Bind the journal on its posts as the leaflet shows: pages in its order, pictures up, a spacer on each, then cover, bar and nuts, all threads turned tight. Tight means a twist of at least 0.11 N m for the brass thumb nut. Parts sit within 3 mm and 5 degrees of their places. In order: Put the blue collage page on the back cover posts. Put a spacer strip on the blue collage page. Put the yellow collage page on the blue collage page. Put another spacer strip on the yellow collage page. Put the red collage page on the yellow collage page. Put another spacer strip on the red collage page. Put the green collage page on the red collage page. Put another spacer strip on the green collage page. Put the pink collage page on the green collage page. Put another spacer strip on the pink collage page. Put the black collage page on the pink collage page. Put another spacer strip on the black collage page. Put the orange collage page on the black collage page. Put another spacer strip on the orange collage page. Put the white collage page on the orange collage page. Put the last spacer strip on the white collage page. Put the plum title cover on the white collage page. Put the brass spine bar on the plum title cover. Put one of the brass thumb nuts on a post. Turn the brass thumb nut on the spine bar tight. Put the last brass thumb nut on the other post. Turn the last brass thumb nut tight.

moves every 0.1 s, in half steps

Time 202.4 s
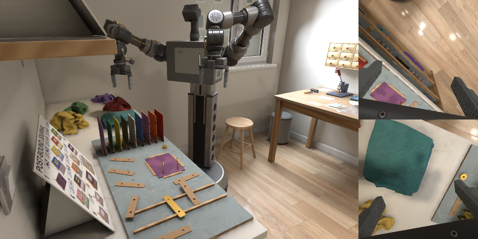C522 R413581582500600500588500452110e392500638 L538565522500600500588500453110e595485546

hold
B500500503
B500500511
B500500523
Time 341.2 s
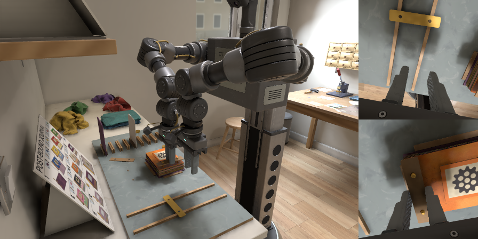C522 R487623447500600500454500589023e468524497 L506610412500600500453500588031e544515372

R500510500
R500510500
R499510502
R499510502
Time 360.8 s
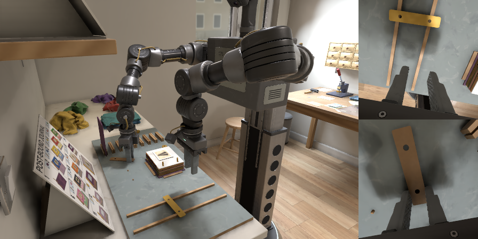C522 R442635471500600500512500599023e450531522 L506610412500600500453500588031e544515372

R518448496500490500500
R542440493498480499500
R565440491499470497500
R586450491501464498500
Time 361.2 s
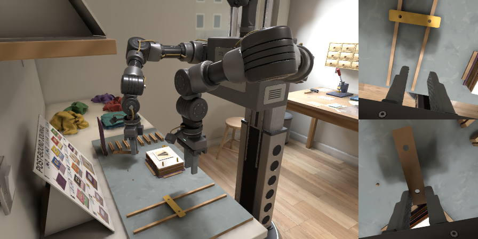C522 R450624470500600499499501600023e450523523 L506610412500600500453500588031e544515372

R596458489501460498500
R603466488500458500500
R602470490500458500500e526464466
R597478487503462499500
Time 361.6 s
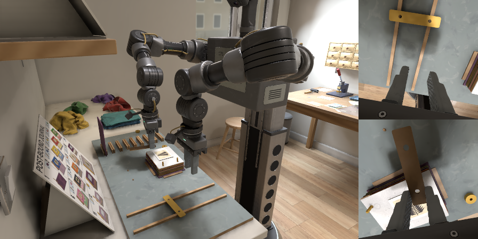C522 R470617467500600499471501596023e454515518 L506610412500600500453500588031e544515372

R585484483503466499500
R561492482500476500500
R536498487500486500500
R514500494
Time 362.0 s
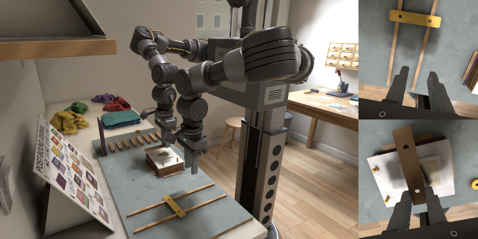C522 R483614464500600500454500589023e459513511 L506610412500600500453500588031e544515372

R504500497
hold
hold
R512504490
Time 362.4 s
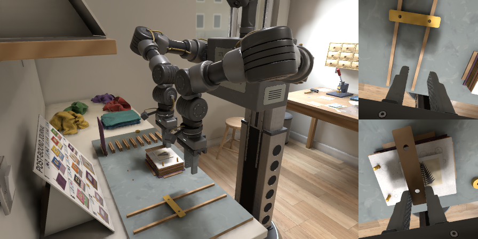C522 R483614464500600500453500589023e460513510 L506610412500600500453500588031e544515372

R523508478
R537512463
R547514452499500502500
R548518455
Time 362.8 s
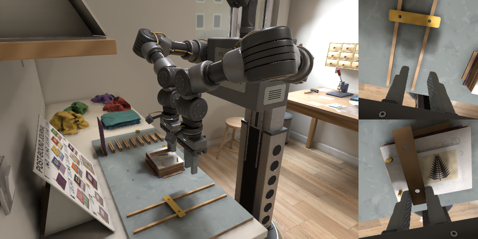C522 R490617457500600500453500589023e465515503 L506610412500600500453500588031e544515372

R539520464
R523516478
R510514489
R504508497
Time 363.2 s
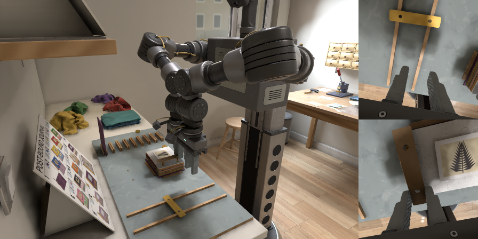C522 R496620452500600500453500588023e470519497 L506610412500600500453500588031e544515372

hold
hold
hold
R500502500500502500500
R499506502
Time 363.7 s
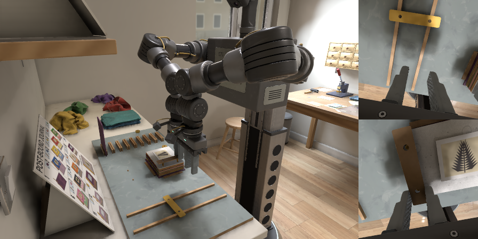C522 R496621452500600500454500589023e470520497 L506610412500600500453500588031e544515372

R499510502
R500510500
R500510500
R500510500
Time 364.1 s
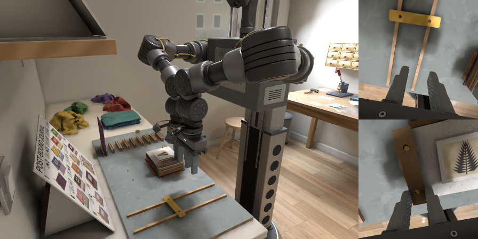C522 R496623452500600500454500589023e470521497 L506610412500600500453500588031e544515372

R500512500
R502512501
R502510501
R500510500
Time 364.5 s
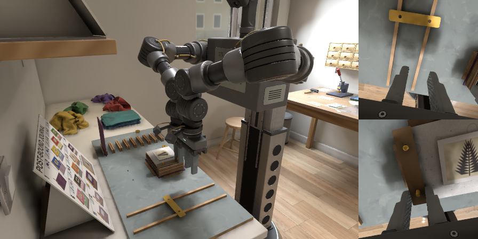C522 R496625452500600500454500589023e470523496 L506610412500600500453500588031e544515372

R500510500
R500508500
R500506500
hold
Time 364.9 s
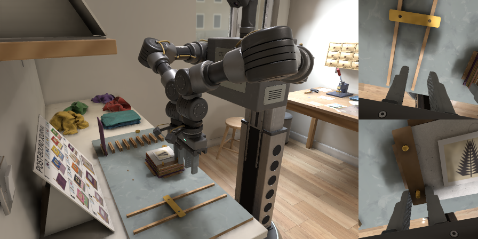C522 R496626452499600500454500589023e470524496 L506610412500600500453500588031e544515372

hold
R500500500
hold
hold
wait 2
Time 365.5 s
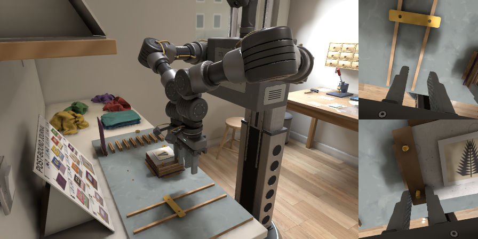C522 R496626452500600500454500589023e470524496 L506610412500600500453500588031e544515372

hold
R500500500500500500510 L500500500500500500503
R500500500500500500508
hold
hold
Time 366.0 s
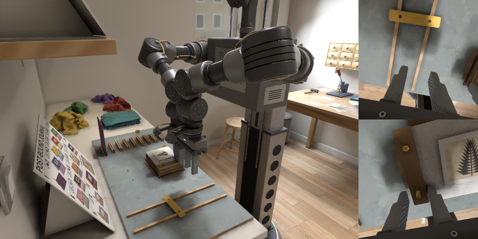C522 R496626452500600500454500589030e470524496 L506610412500600500453500588034e544515372

hold
hold
R499494502 L498498499500504500500
R497482501 L496498498500510500500
R487462507499506497500 L492498494500522500500
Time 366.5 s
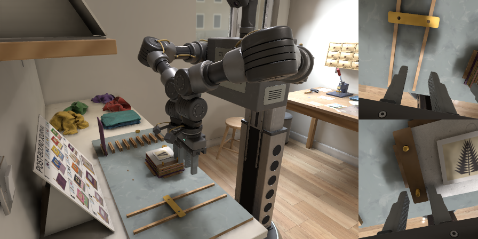C522 R495624452500600500454500589031e470523497 L506610412500600500457500590034e544515372

R474444516497514494500 L486502488500536500500
R451436529497522489500 L479506484500548500500
R430440540497530485500 L477512484500556500500
R417448547496534482500 L475514483500558500500
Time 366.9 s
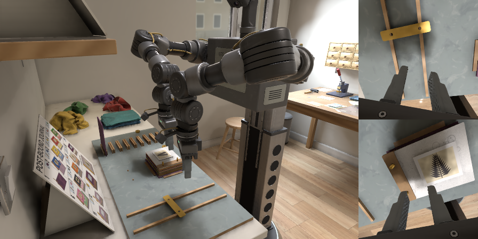C522 R484612458507600497471505595031e460516509 L502612408500600500491500600034e543515372

R412456551494536481500 L476514481500558500500
R410460552494538481500 L477514479500560500500e494500503
R409464554494540481500 L477514479500560500500e489498508
R409466554494540481500 L476514481501560503500e488498510
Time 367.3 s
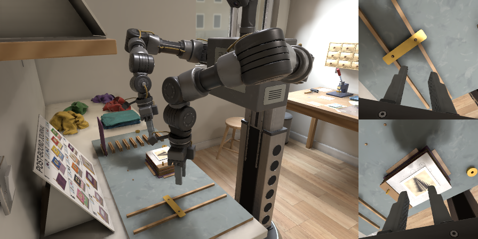C522 R469604467517598490494511599031e448514532 L498614405500600501527499596034e541516373

R406470555494540481500 L478516482501558503500e489504508
R406472555495542479500 L478516482500558500500
R407474553495542479500 L478518482500560500500
R407476553495544479500e488504584 L481520484500556500500
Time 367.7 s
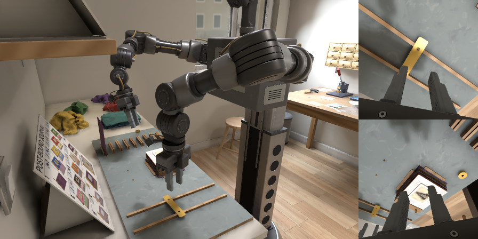C522 R447598480527594478529514595031e443515552 L493618400500600501567499574034e539517375

R406478555495544479500 L487526486500552500500
R405478557495544479500 L491524491500540500500
R405482557494542481500 L496522495499526502500
R403484558494542481500 L496514498499514502500
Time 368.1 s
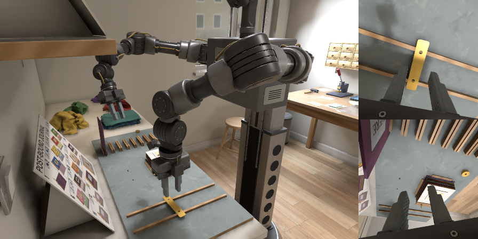C522 R428594491532588465558511581031e442517566 L491623399500600501584499555034e537519376

R405486557494542481500 L500506500500504500500
R403486558494542481500
R403490558494540481500
R410498552495536484500
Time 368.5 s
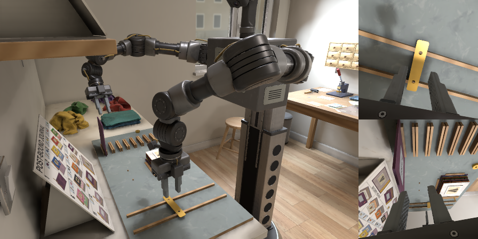C522 R408591503531582452580505560031e441520570 L491623399500600501584499554034e536519376

R422506543496532487500
R442510529497524489500
R469512511498514495500
R490512502499508497500
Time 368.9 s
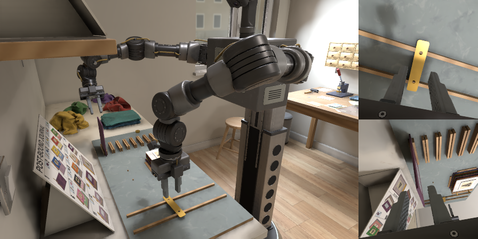C522 R398593509529579446588500548031e441523565 L491623399501600501584499554034e536519376

hold
hold
R500500500
hold
R501500498500498500491 L501502498
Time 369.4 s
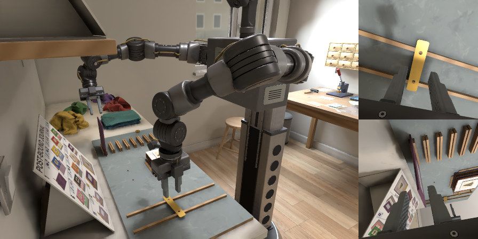C522 R398594508529579445588500547031e441524566 L491623399501600501584499554034e536519376

R503506495 L502508496
R506512489 L503518495
R508522484 L505530494501500503500
R510526480 L505536491
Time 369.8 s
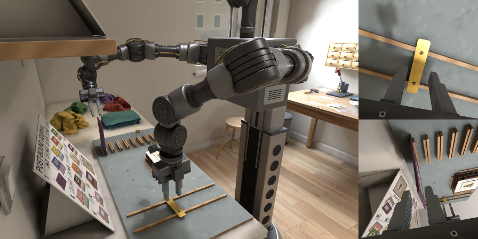C522 R399596507529578445588500547022e441526565 L491627398500600501584499554034e537522376

R510528480 L504538493
R509522482 L501532498
R506516488 L500522500e502526496
R504508493 L500512500e505524494
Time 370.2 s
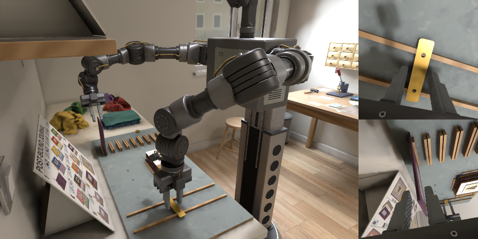C522 R401601503529579445588500547022e440529564 L492633397500600501584500554034e537527375

R503504499
hold
hold
hold
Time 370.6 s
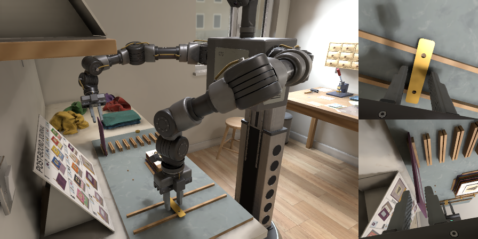C522 R401602503529579445588500547022e440530564 L492634397499600501584500554034e537529375

R500500500500500500478 L500500500500500500466
hold
hold
hold
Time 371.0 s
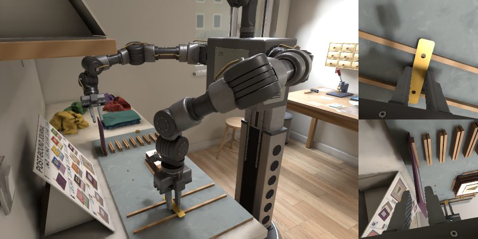C522 R401602503529579445588500547022e440530564 L492634397499600501584500554021e537529375

hold
hold
hold
hold
R500498500 L500498500
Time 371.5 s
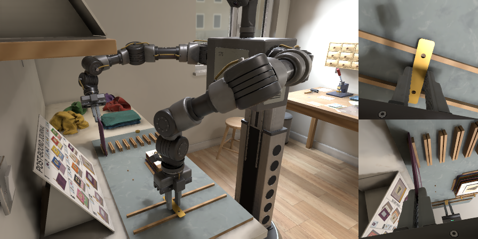C522 R401602503529579445588500547003e440530564 L492634397499600501584500554021e537529375

R500490500 L502490501
R500480500 L503478504500498500500
R505460503 L509462514501490503500
R514448507498500499500 L517448527502480505500
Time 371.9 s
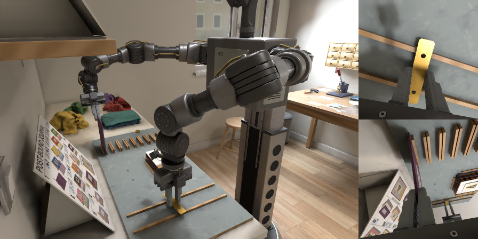C522 R401598503529579446588500547003e440527565 L492630398499600501582500557021e539526374

R536444518497502496500 L530440547503466508500
R559450530497506494500e514486604 L538440565503454508500
R580462537494510490500e520506634 L537448571503446506500
R594476540491514486500e531526640 L529454569503444506500
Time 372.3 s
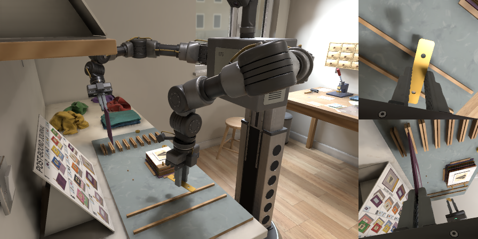C522 R411588507529577443590498544003e443524584 L499618409492600502562503578021e543521371

R605490536490520481500e541544638 L521464560504442505500
R608494527488524476500 L514472552503442504500
R609500516484530469500 L507482547504440500500
R605506507483534464500 L502488544504442497500
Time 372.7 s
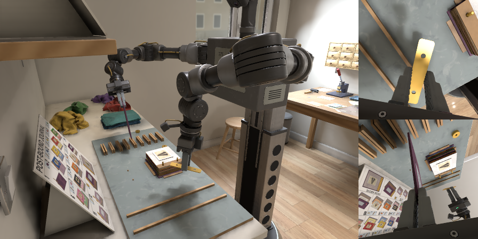C522 R430587513529569434594489531003e452534610 L502613420489599500531503595021e539518374

R596512498483538459500 L498494542505442496500e463490533
R589514490482538457500 L496500538503442495500
R579516482482538457500 L491504534502442492500
R573518477483536455500 L491508531503442490500
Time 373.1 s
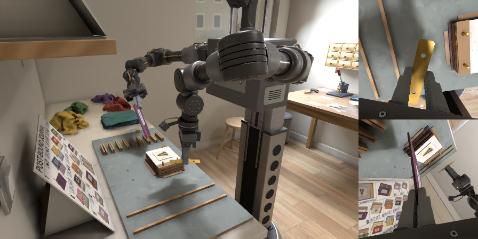C522 R450590511526551418593463506003e462543624 L501612428493600499485500599021e532517381

R567520471483536455500e527528525 L490510528505448491500
R561522469484536453500 L491512527504456493500
R556524466485536454500 L492510520503470495500
R553528462486534452500 L494506515502484496500
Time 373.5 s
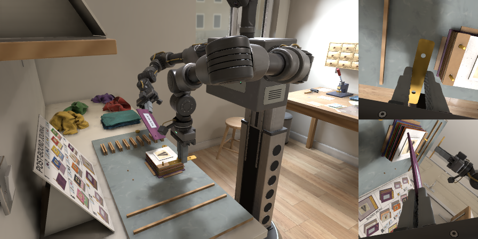C522 R461593506518536409579439492003e467550628 L499614434499600500457500590021e526519386

R550530461484534453500 L497502505501494498500
R547532457484534453500
R544536455484534453500 L500500500
R540540453486532452500
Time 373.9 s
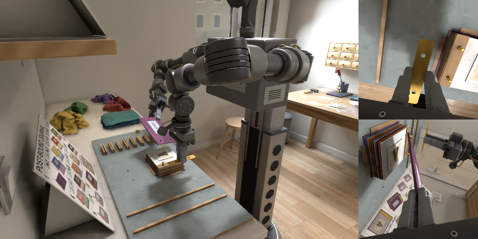C522 R472600496503521402548414483003e468563624 L499614435500600500453500588021e526520387

R537544451486532452500
R535546450485532454500
R530544455486528461500
R526542459489524469500e530584450
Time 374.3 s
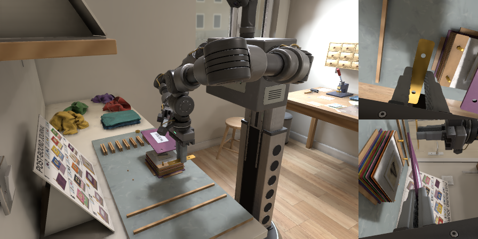C522 R479609487488513402516402486003e473584614 L499614435500600500453500588021e526520387

R517530471493514483500e519556463
R512520481497506492500
R504508493
hold
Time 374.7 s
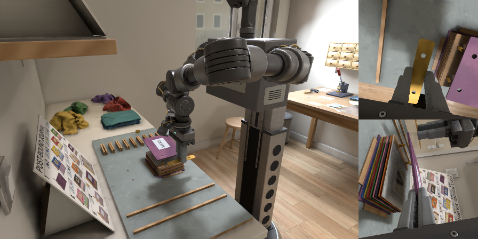C522 R481613482482511402507401488003e476592609 L499614435500600500453500588021e526520387

hold
R500500500
hold
R501502498
R502504496498502499500
R503506495
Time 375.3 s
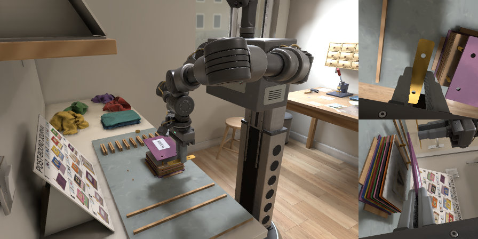C522 R481614482482511402506401488003e476592608 L499614435500600500453500588021e526520387

R503506495
R504506493498500499500
R504506493
R502508492498500499500
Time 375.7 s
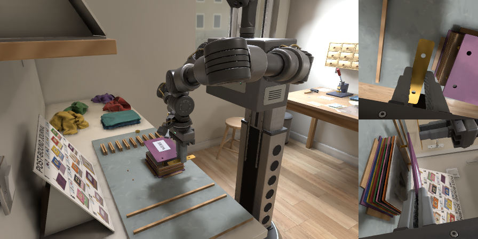C522 R482615481482510402506401489003e477594607 L499614435500600500453500588021e526520387

R502508492498500499500
R503508495
R502508496
R501510498
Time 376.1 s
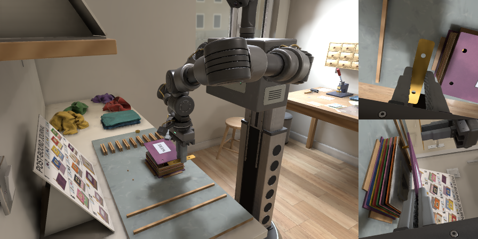C522 R482617480482510402505401489003e477595606 L499614435500600500453500588021e526520387

R500512500
R500512500
R500510500
R502508501
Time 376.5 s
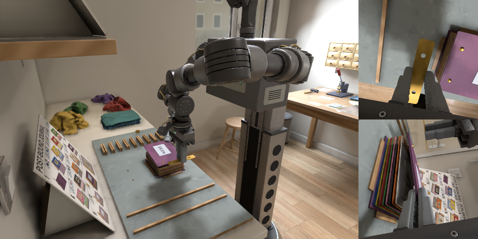C522 R482619480482510402505401489003e478596605 L499614435500600500453500588021e526520387

R502508501
R500508500
hold
hold
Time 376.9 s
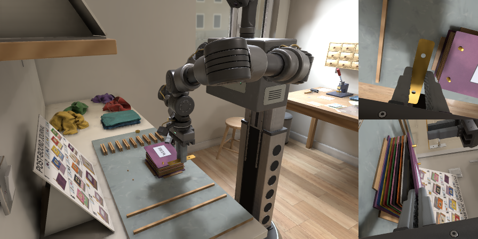C522 R482621480482509402505401489003e478597605 L499614435500600500453500588021e526520387

hold
R500498500500500500511
hold
hold
hold
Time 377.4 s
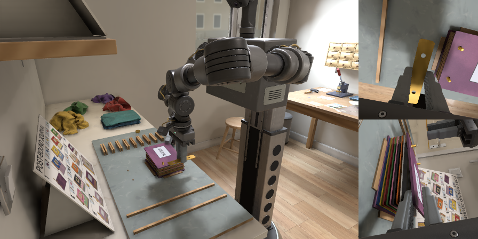C522 R482621480482510402505401489014e478597605 L499614435500600500453500588021e526520387

R500500504 L498502504
R500500509 L493502510
R499498520 L482506522499500502500
R499496529 L469508534
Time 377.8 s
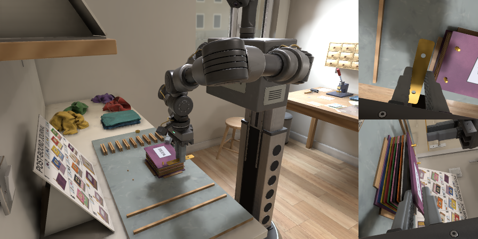C522 R482621481482510402505401489014e479596607 L497615437500600500453500588021e524521389

R500488531499498502500 L463512541499500502500
R498478526499494506500 L462512543498500504500
R499470515501488516500 L467514537
R502470505501480525500 L475516527
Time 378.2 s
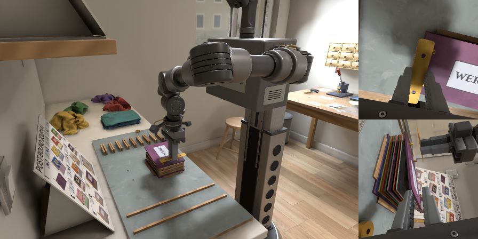C522 R482618486484509402508401490014e477591612 L490617444498600499453500588021e517523397

R504476500502476526500 L485516517e486506518
R503486499501480521500 L491512509
R502492501500488513500 L496506503
hold
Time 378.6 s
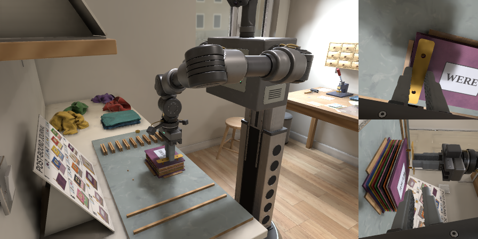C522 R482613487496508400526404491014e473584613 L487620447498600499453500588021e515524400

hold
R500500500
hold
L500500500
L500504500
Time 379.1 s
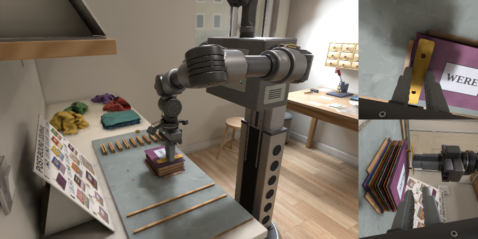C522 R482613487497508400527404492014e473584613 L487620447498600499453500588021e515525400

L500508500
L500510500
L500510500
L500512500
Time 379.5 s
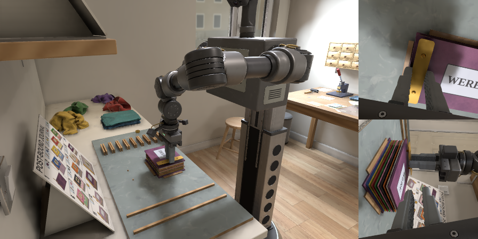C522 R482613487497508400527404492014e473584613 L487623447498600499453500588021e515526400

L500512500
L502510501
L502508501
L500506500
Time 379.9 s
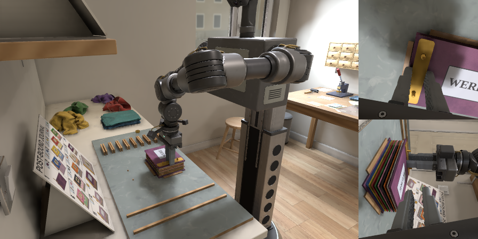C522 R482613487497508400527404492014e473584613 L487624447498600499453500588021e514528401

hold
hold
hold
L500500500
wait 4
L500500500
hold
hold
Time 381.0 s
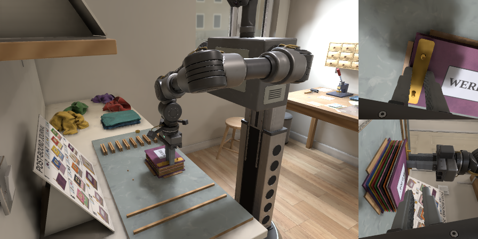C522 R482613487497508400527404492014e473584613 L487624447498600499453500588021e514528401

R500500500502500501523 L500500500500500500510
L500500500500500500508
hold
hold
